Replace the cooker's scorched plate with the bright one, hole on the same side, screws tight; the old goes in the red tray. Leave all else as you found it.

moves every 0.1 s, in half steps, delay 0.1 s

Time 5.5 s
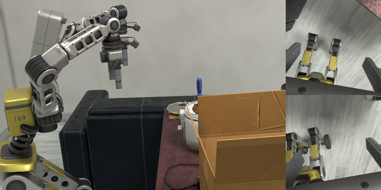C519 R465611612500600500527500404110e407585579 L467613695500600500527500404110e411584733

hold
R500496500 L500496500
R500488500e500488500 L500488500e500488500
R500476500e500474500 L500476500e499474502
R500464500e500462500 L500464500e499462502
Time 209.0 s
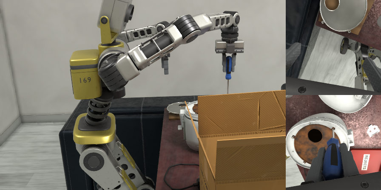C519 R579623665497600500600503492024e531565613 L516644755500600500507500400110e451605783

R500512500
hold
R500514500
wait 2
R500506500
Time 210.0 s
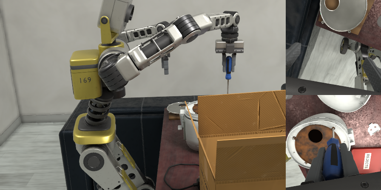C519 R579623665497600500599503490024e531565613 L516644755500600500507500400110e451605783

R500512500
hold
hold
R502512501500484500500
R500512500500472500500
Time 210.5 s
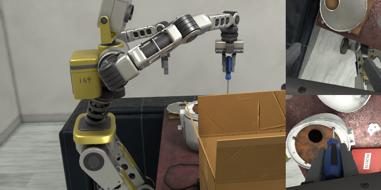C519 R579623665497600500600503491024e531565613 L515644755500600500507500400110e451605783

R494512498502480494500
R487512496504488487500
R488512498504470489500e492478472
R496512501499448497500
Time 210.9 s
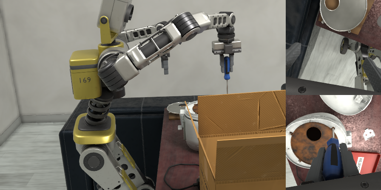C519 R577623665503600502600497506024e531562609 L515644755500600500507500400110e451605783

R509512505496432507500
R515512507494424513500
R509512505495410509500
R499512502497396501500
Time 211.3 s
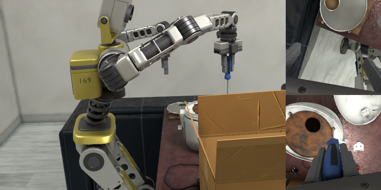C519 R578623666498600499579503561024e532567612 L516644755500600500507500400110e451605783

R496512501501388498500
R496512499500388500500
R498512499499388502500
R498512499499388502500
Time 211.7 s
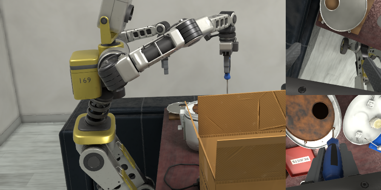C519 R578623666500600498521502598024e533568610 L515644755500600500507500400110e451605783

R498512499500388500500
R497512497500388500500
R499512497500388500500e504506487
R499512497498388499500
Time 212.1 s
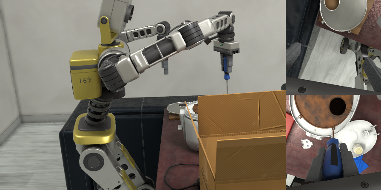C519 R577623665502600499444502583024e534570608 L515644755500600500507500400110e451605783

R499512497498388499500
R501512496498388499500
R501512496499388502500
R501512496500388500500
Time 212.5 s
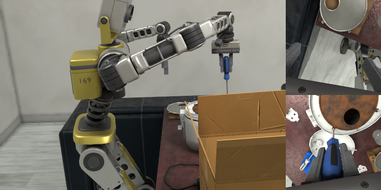C519 R577623665503600500401503516024e535571605 L515644755500600500507500400110e451605783

R501512496498388499500
R503512497498388499500
R505512497498388499500
R505512497498390499500
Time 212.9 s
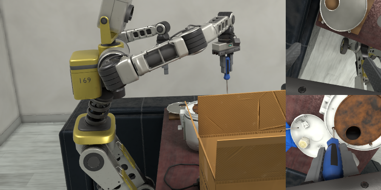C519 R577623664502600503427503432024e537575603 L515644755500600500507500400110e451605783

R505512497498390499500
R505512497498390499500
R504512499498390499500
R506510500498392499500e501508509
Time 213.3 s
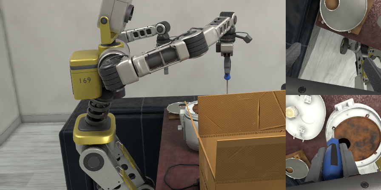C519 R577623664500600504488504401024e537577603 L515644755500600500507500400110e451605783

R506510500498402499500e500508506
R504510499499420497500e501506503
R502510501499454497500
R502510501498482499500
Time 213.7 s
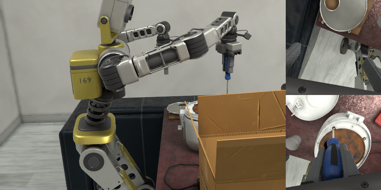C519 R578623664499600503551503414024e538578604 L515644755500600500507500400110e451605783

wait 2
R503510499
hold
R503510499500502500500
R503504499498512499500
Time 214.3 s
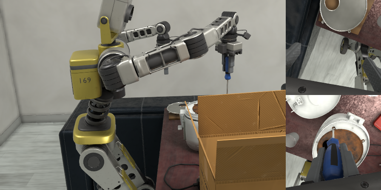C519 R578623664498600503553503415024e537578605 L515644755500600500507500400110e451605783

R503498499498526499500
R503498499498550499500
R500498500499576502500
R500498500499596502500
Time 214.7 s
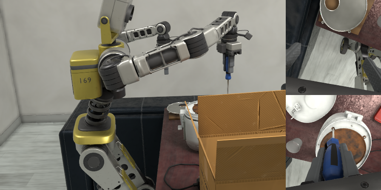C519 R578622664499600502527502404024e537578605 L516644755500600500507500400110e451605783

R500498500499608502500
R499500502497612501500
R500500500497614503500
R500500500499614504500
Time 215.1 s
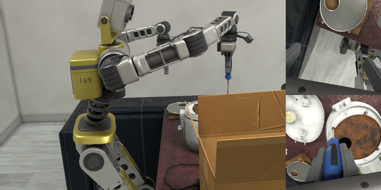C519 R578622664499600502459501409024e537577605 L516644755500600500507500400110e451605783

R500500500499614502500e497486503
R500500500497614501500
R499498502497614503500
R501500503497614503500
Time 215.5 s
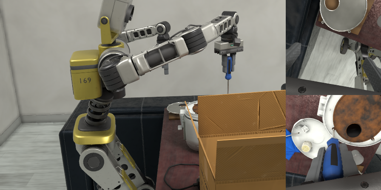C519 R578622664499600502405499470024e536574606 L516644755500600500507500400110e451605783

R501500503497614501500
R500500500496614501500
R499500502497614501500
R501500503497614501500
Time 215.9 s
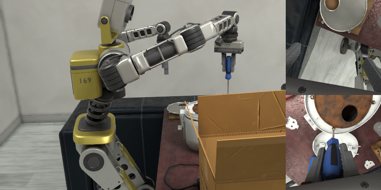C519 R578622665498600501415498552024e535573607 L516644755500600500507500400110e451605783

R499500502497614501500e493482508
R500500500495614503500
R502498501496614501500
R501500503496614501500
